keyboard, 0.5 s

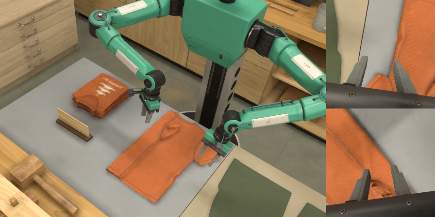R 13 1169 1081, -13 99 -8, -42 2 91, 37. L 263 1167 862, -34 92 -17, -80 -19 57, 47. Base. Camera 1304, 6 72 70, 100 -8 0

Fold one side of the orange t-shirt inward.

R> d50 f13 w43 i1 e13 l6 L> a66 f14 s66 k6 q1 z3
